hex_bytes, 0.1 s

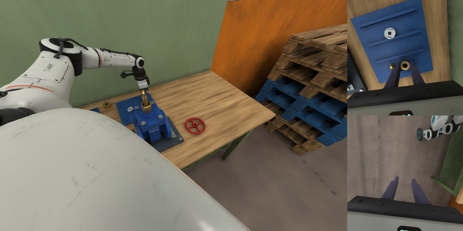R 650 199 -219, 0 100 0, -44 0 90, 45. L -188 517 592, 0 100 1, -38 -1 92, 32. Base. Head 40 49. Camera 1326, 0 75 66, 100 0 0

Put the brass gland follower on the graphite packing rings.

800800800800800800A517FF8017B3800800800C99800800800800800
